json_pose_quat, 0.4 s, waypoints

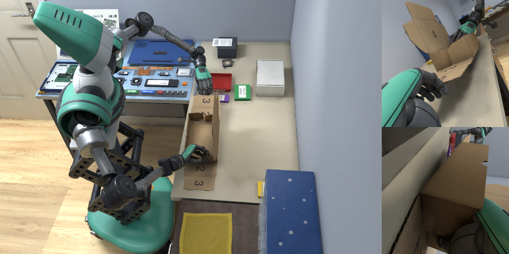R 447 -104 834, 84 5 -54, 7 98 19, 0, tips 15 41 123, 21 53 126, 3 52 125, -12 51 122, -28 49 109. L 436 304 862, -1 -46 -89, -25 86 -45, 59, tips 15 -9 125, 20 -82 125, 4 -84 125, -12 -85 122, -28 -87 109. Base. Camera 505 -1159 2170, -7 68 -73, 100 1 -9
{"right": {"position": [0.447, -0.104, 0.834], "rotation": [0.476, 0.073, 0.874, 0.066], "gripper": 0.000, "thumb": [0.015, 0.041, 0.123], "index": [0.021, 0.053, 0.126], "middle": [0.003, 0.052, 0.125], "ring": [-0.012, 0.051, 0.122], "little": [-0.028, 0.049, 0.109]}, "left": {"position": [0.436, 0.304, 0.862], "rotation": [0.036, 0.121, -0.963, 0.237], "gripper": 0.059, "thumb": [0.015, -0.009, 0.125], "index": [0.020, -0.082, 0.125], "middle": [0.004, -0.084, 0.125], "ring": [-0.012, -0.085, 0.122], "little": [-0.028, -0.087, 0.109]}, "base": [0.000, 0.000, 0.000]}

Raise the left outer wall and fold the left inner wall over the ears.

{"right": {"position": [0.447, -0.101, 0.827], "rotation": [0.482, 0.033, 0.875, 0.000], "thumb": [0.019, 0.073, 0.106], "index": [0.019, 0.033, 0.116], "middle": [0.004, 0.044, 0.120], "ring": [-0.012, 0.047, 0.120]}, "left": {"position": [0.432, 0.251, 0.868], "rotation": [0.026, 0.112, -0.961, 0.252], "gripper": 0.060, "thumb": [0.015, -0.010, 0.124], "index": [0.022, -0.086, 0.126]}, "base": [0.000, 0.000, 0.001]}
